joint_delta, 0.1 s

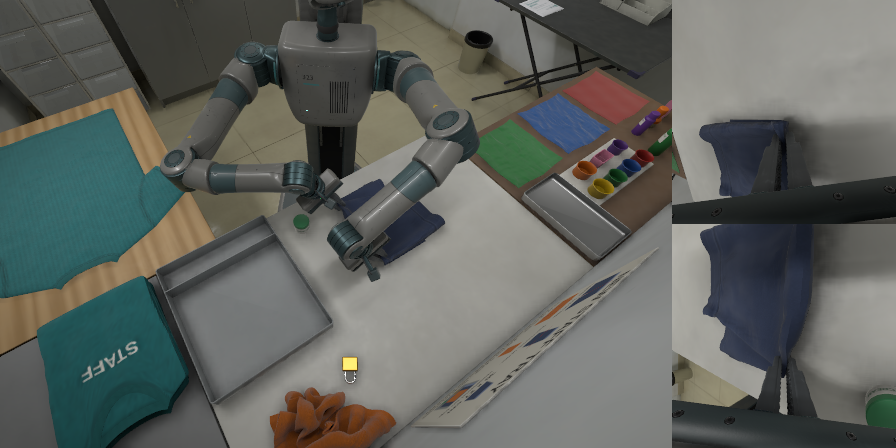R joints 82 21 -78 109 -75 78 -132, 459 66 841, -31 40 -86, 53 -69 -50, 9. L joints 109 14 -124 75 -65 99 -92, 628 197 840, -31 40 -86, 52 -69 -50, 8. Torso joints 543. Base. Camera 1063 87 1715, -52 -3 -85, -7 100 1

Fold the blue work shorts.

R482516505487509499465497 L483473496462497514486497 B500500500
